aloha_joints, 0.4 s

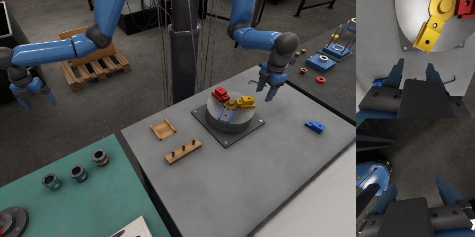R joints 69 26 71 0 -98 -69, 261 -697 122, 0 0 -100, 0 -100 0, 94. L joints 5 -4 117 0 -113 -86, 396 245 151, 0 0 -100, -99 -16 0, 54. Torso joints 845. Base. Camera 939 -213 715, -64 10 -76, 17 99 -1
[0.095, -0.074, 2.047, 0.001, -1.971, -1.507, 0.57, 1.210, 0.460, 1.241, 0.000, -1.702, -1.210, 1.00, 0.845, 0.000, 0.000, 0.000]

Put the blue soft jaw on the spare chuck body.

[0.303, 0.062, 1.828, -0.006, -1.889, -1.062, 0.57, 1.210, 0.461, 1.241, 0.000, -1.702, -1.210, 1.00, 0.845, 0.000, 0.000, 0.000]
